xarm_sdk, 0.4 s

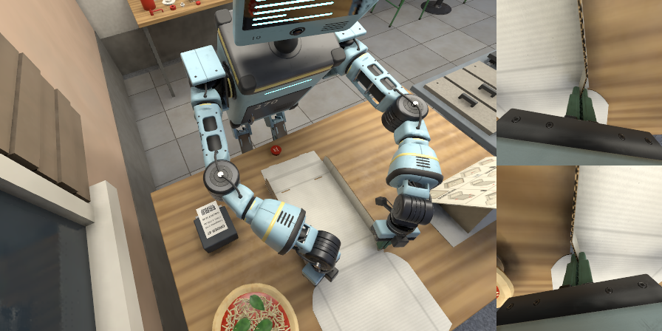R 694 -126 47, 22 8 -97, -34 94 0, 2. L 695 109 44, 21 -8 -97, 36 93 0, 2. Base. Camera 690 -329 835, -49 16 -86, 37 93 -4
right.set_servo_cartesian([694.5, -126.1, 47.1, 179.9, 13.5, -159.9])
right.set_gripper_position(14)
left.set_servo_cartesian([694.6, 108.9, 44.3, -179.8, 13.3, 159.1])
left.set_gripper_position(17)
base.move(0.0, 0.0, 0.0)

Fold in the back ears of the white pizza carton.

right.set_servo_cartesian([679.1, -105.4, 46.2, 180.0, 13.5, -125.1])
right.set_gripper_position(0)
left.set_servo_cartesian([678.6, 87.7, 44.4, -180.2, 13.6, 124.6])
left.set_gripper_position(4)
